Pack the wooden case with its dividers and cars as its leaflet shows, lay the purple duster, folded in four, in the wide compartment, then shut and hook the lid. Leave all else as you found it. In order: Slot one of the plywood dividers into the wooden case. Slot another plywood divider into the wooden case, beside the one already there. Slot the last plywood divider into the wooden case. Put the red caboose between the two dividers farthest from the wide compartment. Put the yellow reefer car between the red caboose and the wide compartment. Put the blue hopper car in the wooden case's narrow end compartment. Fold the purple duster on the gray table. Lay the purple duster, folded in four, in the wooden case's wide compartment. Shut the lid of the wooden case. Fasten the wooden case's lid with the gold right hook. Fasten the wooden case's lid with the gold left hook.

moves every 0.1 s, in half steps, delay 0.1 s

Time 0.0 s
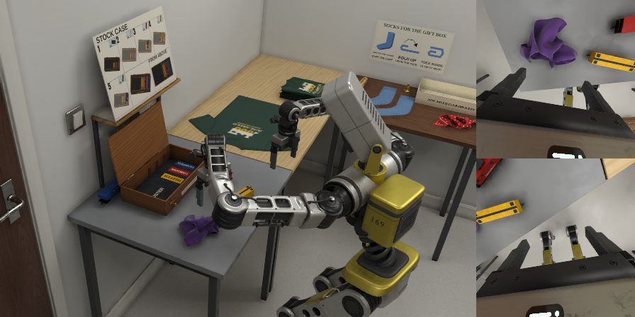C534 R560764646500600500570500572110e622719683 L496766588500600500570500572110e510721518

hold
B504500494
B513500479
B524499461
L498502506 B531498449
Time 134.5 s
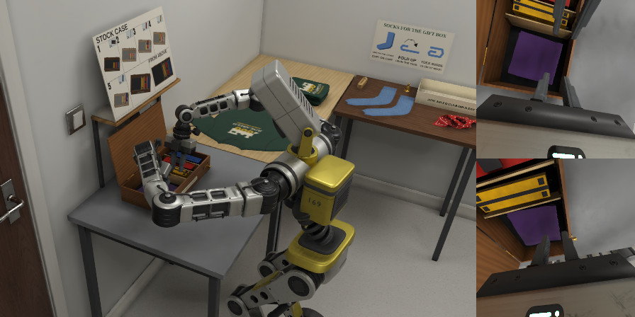C534 R459774640487596475592502461036e534711676 L450774617518589543593498463025e466730526

R471468523536468530539 L510490453481446493500
R461458531549458542500 L513488435475426491500
R456450534556454548500 L514488425475416491500e527482451
R453444535556452548500 L516486425477414494500e527486453
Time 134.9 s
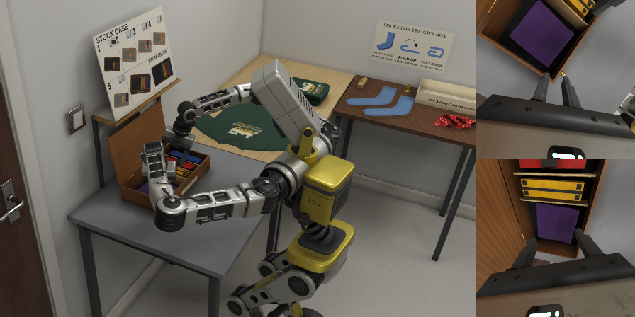C534 R451765646463593500593537496075e537701673 L453771604503594534599491514025e470727517

R453442535556450548500 L513486433482420497500e525492461
R454442531558452546500e525450484 L512488439488426499500
R456442532567460536500e513466474 L513488435489422501500
R458440534577472529500e497490479 L513486427491414504500
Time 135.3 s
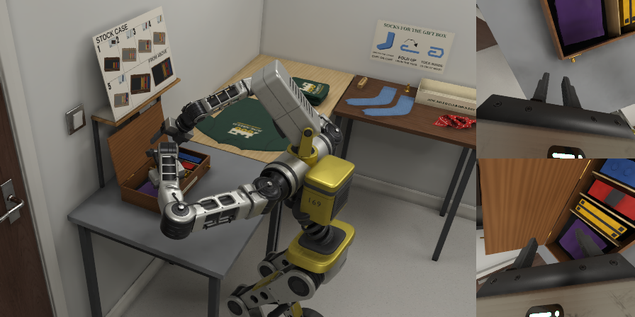C534 R441752653432570520569554548075e542692670 L456768590487597520573495568025e476726508

R457440536582478528500e488510491 L514484425496410507500
R456436532582478528500e486516496 L514484429499416510500
R459436531582478528500e486524507 L510488447499434510500
R462438527578480527500e488528513 L505492466500456506500
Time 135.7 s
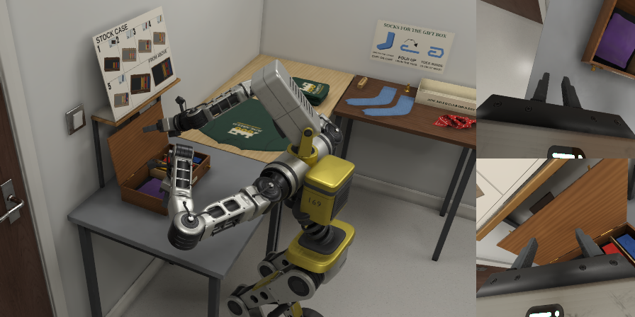C534 R432739661415535540549523584075e539695669 L459765575472596506522500598025e482728501

R472452520558484522500e492524514 L504496485499478502500
R482468512538490514500e494520515
R492484506519496507500 L501500498
hold
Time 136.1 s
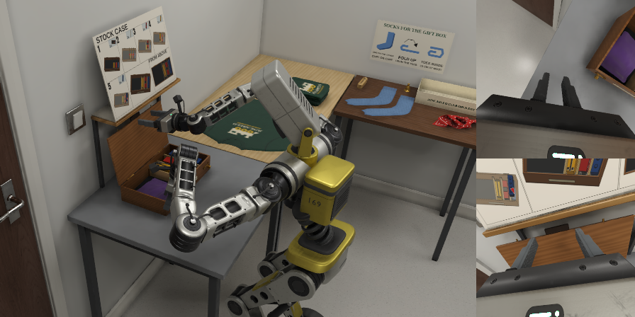C534 R427731664409512541541500591075e538699672 L459765573471596503512500599025e482728501

hold
R498500499
hold
hold
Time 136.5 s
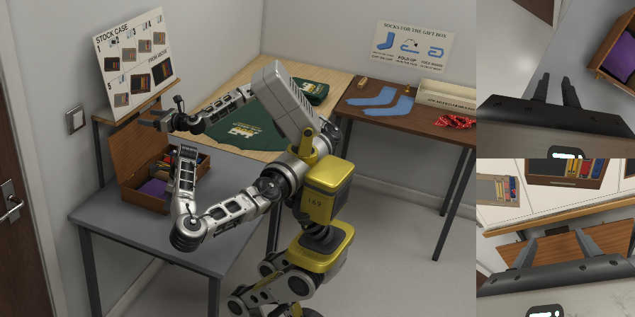C534 R427731664409512541541500591075e537699672 L459765573471596503512500599025e482728501

hold
R490502506
R477504510
R465506516e484532500
R458506520e479544501
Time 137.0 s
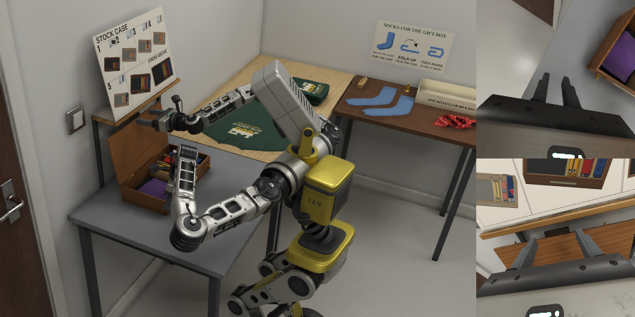C534 R424732665409512541541500591075e535703671 L459765573471596503512500599025e482728501

R462504519
R472504513
R486502507
hold
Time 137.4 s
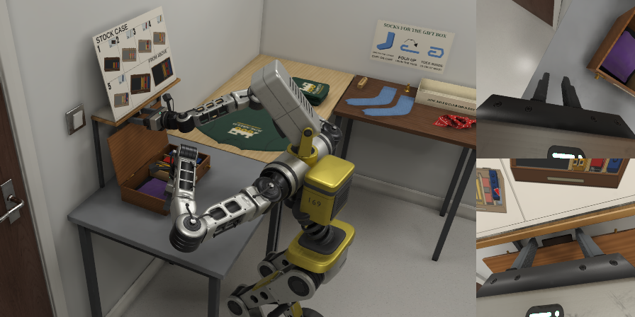C534 R416733669409512541541500591075e532709670 L459765573471596503512500599025e482728501

hold
R500500500502500501481
hold
hold
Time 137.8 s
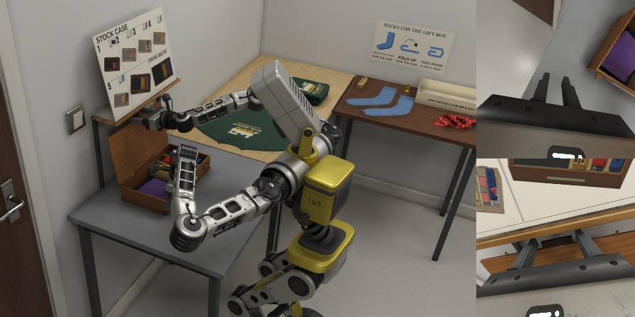C534 R416733669409512541541499591059e532709670 L459765573471596503512500599025e482728501

hold
R502500499
R512500495498500499495
R524498488
R547498477
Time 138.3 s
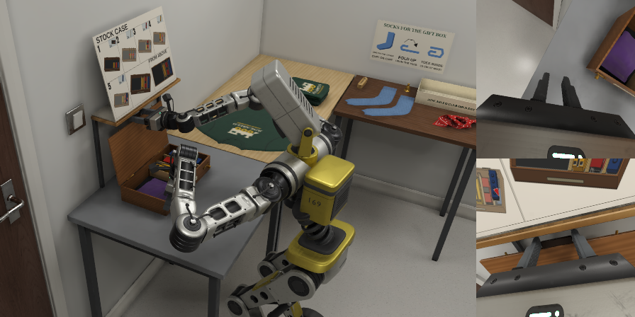C534 R419732668409512541541500591060e533707672 L459765573471596503512500599025e482728501

R568500468e531458523
R584510462497500495500e534454521
R589518459494500490500e534458519
R589532459492500483500e530466518
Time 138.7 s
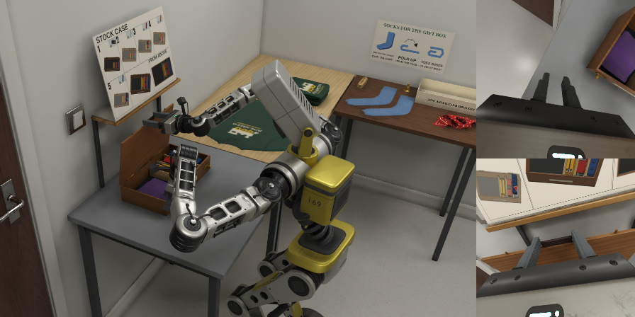C534 R439734659410516540541500591060e540698676 L459765573471596503512500599025e482728501

R589542461491500481500e525474515
R584554462491500479500e518484511
R578562465491500479500e510494509
R566566470491500481500e503502505
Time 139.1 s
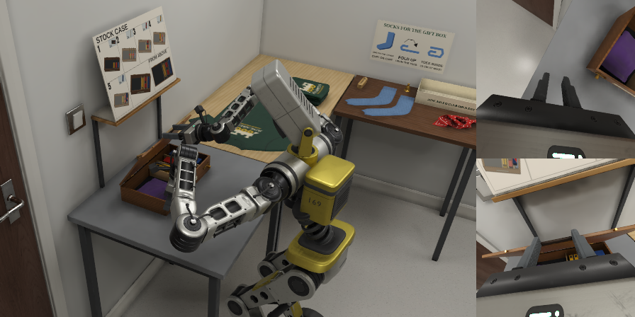C534 R455744651413529539541500591060e544694679 L459765573471596503512500599025e482728501

R554564477492500483500e497508503
R540556484493500486500e493512502
R530550487495500488500e491512502
R526550488495500488500e489516501
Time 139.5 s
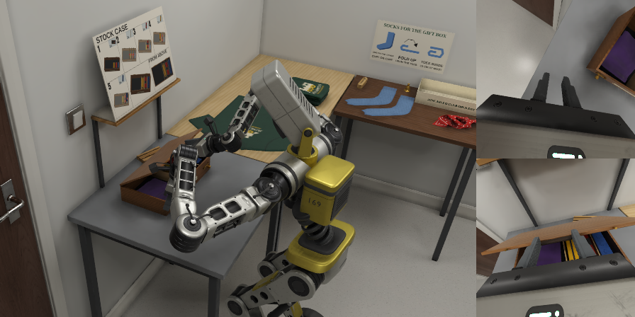C534 R465756647416540538541499591060e543696679 L459765573471596503512500599025e482728501

R523552490495500488500e489518501
R521554491495500488500e487522501
R519556492495500488500e485524500
R514558493495500488500e485526500
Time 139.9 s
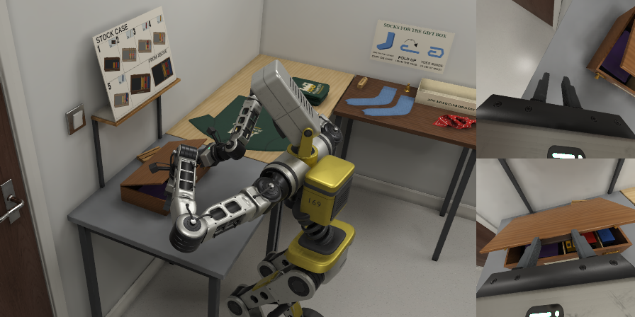C534 R470768645420549536541500591060e540701679 L459765573471596503512500599025e482728501

R512556495494500490500e485526500
R507544498496500493500
R504532499497500495500
R502524501497500495500
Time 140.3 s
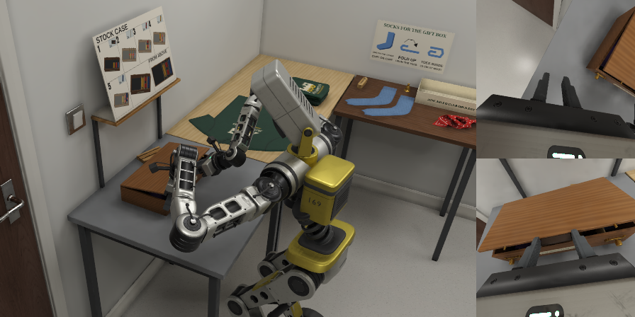C534 R472778644423554534541500591060e537706679 L459765573471596503512500599025e482728501

R500518500
R499514502499500498500
R499512502499500498500
R499510502499500498500
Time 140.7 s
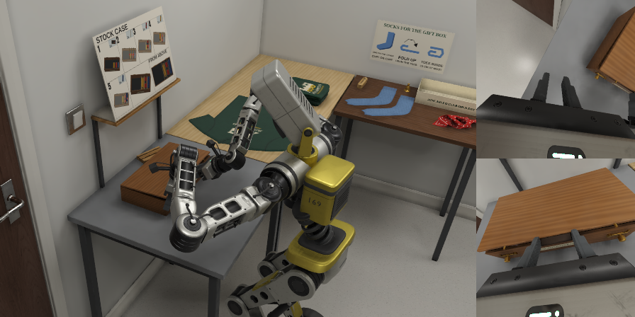C534 R472782644425557534541500591060e537708679 L459765572471596503512500599025e482728501

R499508502
R499508502
R499506502
R499506502
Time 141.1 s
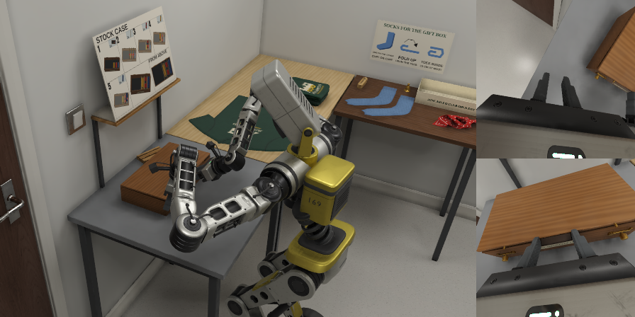C534 R472783644425557534541500591060e536709679 L459765572471596503512500599025e482728501

R499506502499500498500
R499506502
R499504502
R499504502
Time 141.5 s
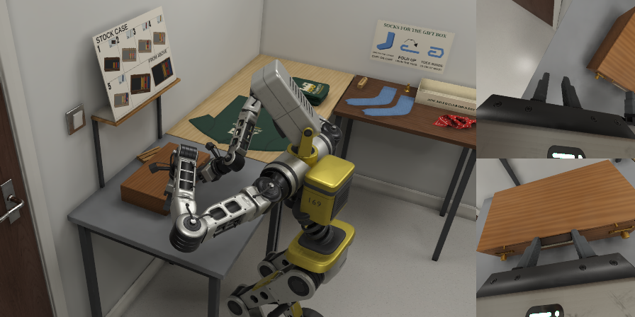C534 R472784644425558533541500591060e536710679 L459765572471596503512500599025e482728501

R499506502
hold
hold
R500500500
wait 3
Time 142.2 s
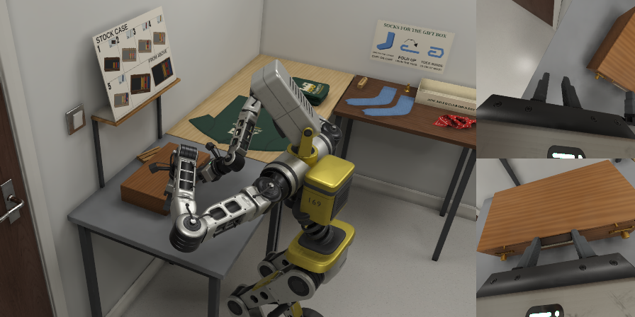C534 R472784644425558533541500591060e536710680 L459765573471596503512500599025e482728501

R500500500500500500515
hold
hold
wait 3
R507496496 L502506509500502500500
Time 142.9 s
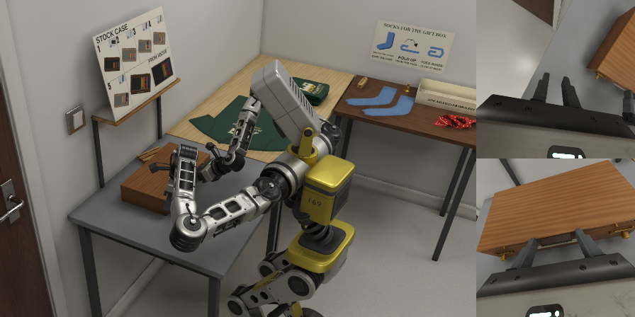C534 R472784644425558533541500591075e536710679 L459765573471596503512500599025e482728501

R518488494500500500460 L506514518500504500500
R535478495499500498460 L509526536501508502500
R550474499497500495460 L513536551501514502500
R565494521492500481483e537472539 L520548567501518502500
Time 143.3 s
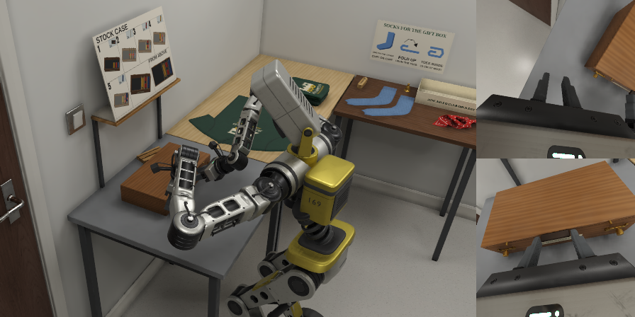C534 R478781643426559533541500591035e539707682 L460769578470595505517500599025e478727505

R574518548484500465500e559478565 L521556578501518502500
R569532574479500453500e581488585 L521560584501520504500
R557536590478500451500e590500584 L522558582501520504500
R535534588481500456500e576506565 L520550572501518502500
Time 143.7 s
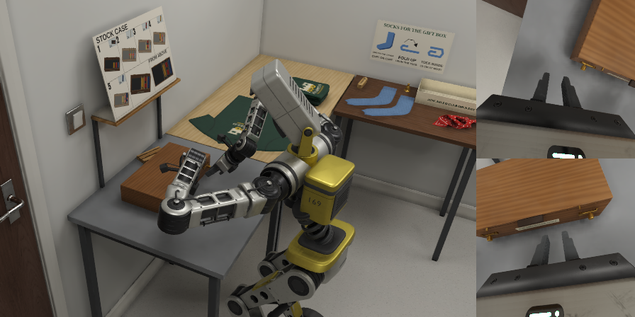C534 R493785655445580524541500591025e555704698 L465781595469594510531500595025e468725521

R516526579483500462500e555510543 L516542558502514501500
R506518557488500474500 L510528540502510501500
R503510534494500484500 L507516522502506501500
R502506515 L504508509
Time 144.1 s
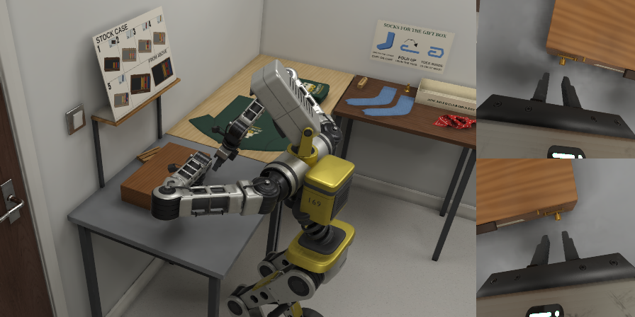C534 R496790670467593514541501591025e563706705 L468789607469594513540500592025e464727531

L499502502500502500500
L500500500
L500500500
hold
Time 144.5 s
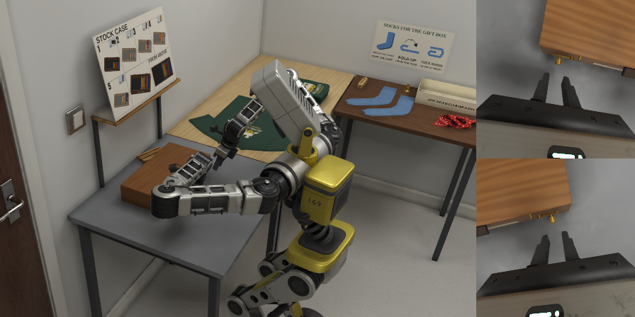C534 R497790671468594514541500591025e563706705 L468790607469594514541500591025e464727532

hold
R493504504 L493504504
R485510509 L484510506
R479516511 L477516508
R477516510498500499500 L475516510
